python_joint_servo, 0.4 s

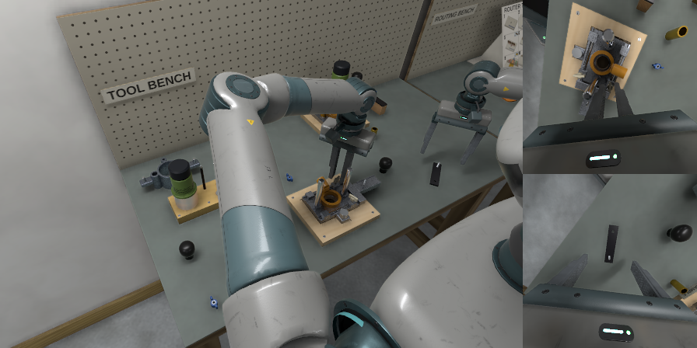R joints 105 87 -113 112 -92 83 -100, 441 -558 62, -1 0 -100, 82 58 -1, 104. L joints 100 -12 -107 81 104 -73 27, 516 -207 74, 0 0 -100, 88 47 0, 22. Torso joints 699. Base. Camera 38 309 761, 61 -34 -71, -49 -87 0
right.servo_j([1.839, 1.523, -1.965, 1.958, -1.610, 1.454, -1.752])
right.gripper.move(0.104)
left.servo_j([1.750, -0.212, -1.875, 1.409, 1.810, -1.269, 0.480])
left.gripper.move(0.022)
torso.move(0.699)
base.move(0.000, 0.000, 0.000)

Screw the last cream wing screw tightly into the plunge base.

left.servo_j([1.719, -0.207, -1.836, 1.406, 1.767, -1.312, -0.106])
left.gripper.move(0.000)
